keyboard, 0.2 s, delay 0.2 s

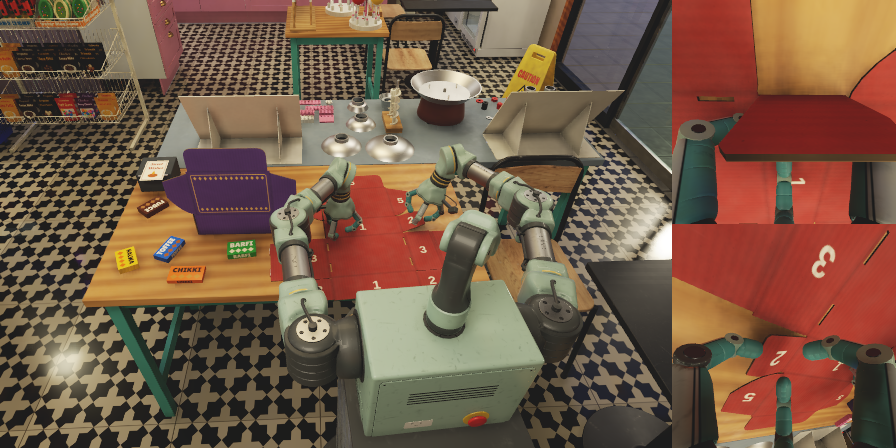R 268 944 1069, -33 94 -3, -94 -33 -11, 47, tips 0 -34 133, 26 15 132, -27 15 133. L 21 985 1042, -1 100 1, -61 -1 79, 37, tips 0 28 130, 22 -12 130, -22 -13 130. Base. Camera 985, 1 67 74, 100 -1 0

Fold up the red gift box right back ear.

R> a26 r11 s3 l3 x5 L> z7
